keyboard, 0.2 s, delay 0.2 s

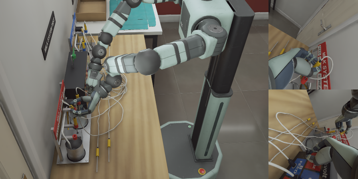R -205 939 987, -33 94 0, 1 0 -100, 0, tips 15 29 104, 14 46 106, 6 37 55, -8 32 49. L -241 824 779, -99 5 -13, -13 -57 81, 15, tips 12 -25 104, 20 -54 105, 5 -52 105, -9 -34 53. Base. Camera 1039, 1 68 73, 100 -1 0

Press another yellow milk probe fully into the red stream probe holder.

R> x1 L> r4 s2 z6 index 0 2 0
